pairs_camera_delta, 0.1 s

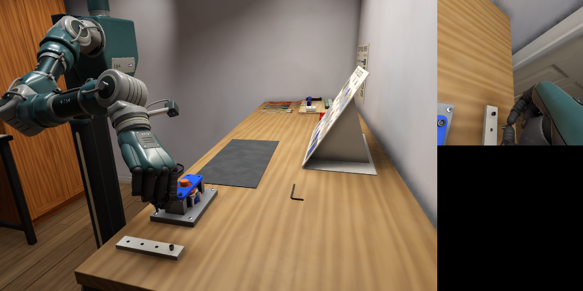R -109 110 487, -7 98 17, 70 17 -69, 0, tips 18 35 106, 19 54 108, 7 45 65, -10 42 58, -21 41 52. Base. Camera 318, -6 -95 -30

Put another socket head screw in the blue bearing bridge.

position x=+13 y=-22 z=+31 rotation rx=+1.6 ry=-9.8 rz=-4.3 thumb thumb_x=+1 thumb_y=+7 thumb_z=-3 index index_x=+1 index_y=-8 index_z=-5 middle middle_x=+0 middle_y=+0 middle_z=-1 ring ring_x=+0 ring_y=+1 ring_z=-2 little little_x=+0 little_y=+0 little_z=+0 | base forward=+0 left=+0 turn_left=+0.0
